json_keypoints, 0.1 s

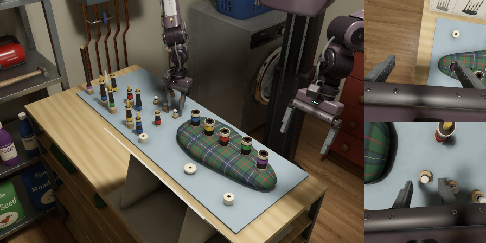R 437 -276 65, 19 5 -98, 23 -97 0, 45. L 611 301 290, 34 -5 -94, -15 -99 0, 110. Base. Camera 1389 499 903, -63 -49 -60, -61 79 0
{"right": {"points": [414.1, -281.9, 183.0, 429.5, -244.4, 65.4, 444.6, -308.0, 65.3]}, "left": {"points": [570.1, 306.6, 403.1, 600.8, 236.6, 290.0, 620.9, 365.0, 290.7]}, "base": [0.0, 0.0, 0.000]}

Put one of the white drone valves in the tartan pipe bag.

{"right": {"points": [416.9, -281.0, 170.6, 432.7, -242.8, 53.3, 448.3, -306.2, 52.9]}, "left": {"points": [570.3, 306.9, 402.9, 600.9, 236.8, 289.9, 621.0, 365.3, 290.4]}, "base": [0.0, -0.1, 0.000]}
